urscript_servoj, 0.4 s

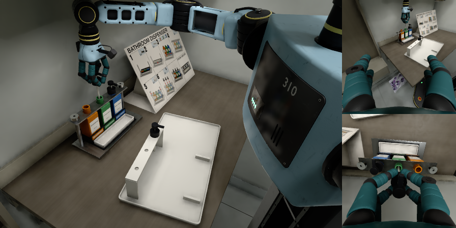R joints 77 61 -72 83 83 -95 -42, 521 -383 1087, 1 1 -100, 46 89 1, 4, tips 20 -9 130, 19 11 130, -19 10 130, -19 -11 130. L joints -28 33 51 130 -63 91 -150, 326 283 1178, 37 -85 -37, -93 -37 -8, 112, tips 19 66 131, 19 -66 131, -19 -66 131, -19 66 131. Torso joints 821. Base. Camera 337 321 1506, -9 -77 -63, -100 7 5
servoj([1.3388, 1.0679, -1.2537, 1.4429, 1.4549, -1.6560, -0.7376]) # right
rq_move(246) # right
set_thumb([0.020, -0.009, 0.130]) # right
set_index([0.019, 0.011, 0.130]) # right
set_middle([-0.019, 0.010, 0.130]) # right
set_ring([-0.019, -0.011, 0.130]) # right
servoj([-0.4846, 0.5741, 0.8894, 2.2766, -1.1001, 1.5826, -2.6099]) # left
rq_move(0) # left
set_thumb([0.019, 0.066, 0.131]) # left
set_index([0.019, -0.066, 0.131]) # left
set_middle([-0.019, -0.066, 0.131]) # left
set_ring([-0.019, 0.066, 0.131]) # left
set_torso([0.821])
set_base([0.000, 0.000, 0.0000])

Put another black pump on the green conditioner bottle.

servoj([1.2404, 1.0624, -1.2759, 1.4309, 1.4219, -1.5377, -0.7441]) # right
rq_move(255) # right
set_thumb([0.019, 0.000, 0.126]) # right
set_index([0.019, -0.007, 0.122]) # right
set_middle([-0.019, -0.005, 0.123]) # right
set_ring([-0.019, 0.006, 0.122]) # right
